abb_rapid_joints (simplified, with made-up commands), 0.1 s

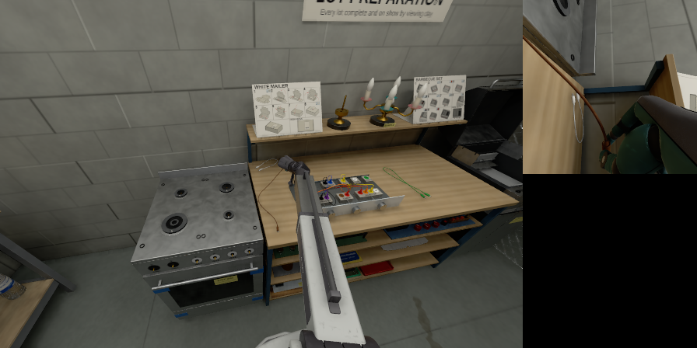R joints 18 85 217 47 -29 -102, 907 -210 157, 62 -41 -67, 70 67 23, 0, tips 13 41 121, 16 64 122, 6 33 73, -8 29 66, -17 31 58. Torso joints 692. Base. Camera 39 150 825, 77 -18 -61, -23 -97 0
MoveAbsJ [17.7,85.4,217.0,46.9,-28.7,-102.4], v10, fine, tool0;
g_MoveTo 0.0;
Set_thumb [13.0,41.1,121.2];
Set_index [15.6,63.9,122.3];
Set_middle [6.5,32.8,73.0];
Set_ring [-8.0,29.1,65.7];
Set_little [-16.8,30.9,57.9];
Set_torso [692.4];
Set_base [0.0,0.0,0.0];

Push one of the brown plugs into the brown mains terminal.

MoveAbsJ [19.9,90.3,187.4,46.8,-38.3,-90.5], v1500, fine, tool0;
Set_thumb [15.0,52.1,117.2];
Set_index [17.7,52.9,120.4];
Set_middle [6.5,32.8,70.0];
Set_ring [-8.6,29.2,63.0];
Set_little [-15.7,30.9,58.0];
